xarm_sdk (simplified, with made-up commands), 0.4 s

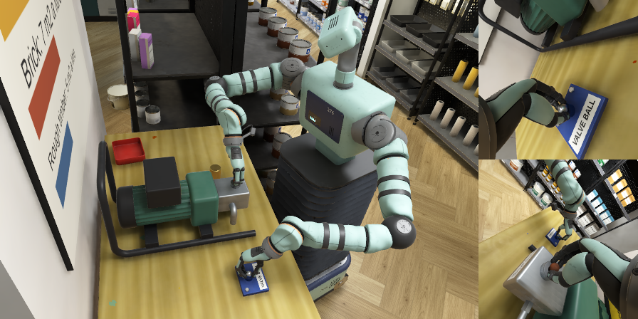R 482 26 165, 5 -1 -100, 33 94 0, 13, tips 13 29 103, 20 55 105, 5 55 104. L 580 280 35, 12 17 -98, -81 58 0, 12, tips 13 -28 104, 21 -53 106, 6 -52 105. Base. Camera 982 738 963, -45 -63 -63, -85 53 7
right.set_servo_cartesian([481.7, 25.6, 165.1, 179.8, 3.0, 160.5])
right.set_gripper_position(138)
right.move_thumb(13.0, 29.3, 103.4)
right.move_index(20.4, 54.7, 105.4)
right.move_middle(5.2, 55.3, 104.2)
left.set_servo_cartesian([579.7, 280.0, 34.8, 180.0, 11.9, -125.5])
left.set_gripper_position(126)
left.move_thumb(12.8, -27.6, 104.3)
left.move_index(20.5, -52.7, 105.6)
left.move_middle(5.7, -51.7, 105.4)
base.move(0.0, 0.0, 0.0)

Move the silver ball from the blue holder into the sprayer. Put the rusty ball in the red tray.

right.set_servo_cartesian([481.5, 24.4, 175.3, 179.9, 3.0, 160.5])
right.set_gripper_position(0)
right.move_thumb(13.9, 35.6, 101.5)
right.move_index(19.3, 49.0, 104.1)
right.move_middle(5.2, 53.2, 103.5)
left.set_servo_cartesian([579.2, 280.1, 34.1, 179.9, 11.9, -125.6])
left.set_gripper_position(3)
left.move_thumb(13.7, -37.6, 101.3)
left.move_index(19.5, -45.6, 103.5)
left.move_middle(5.5, -45.8, 103.2)
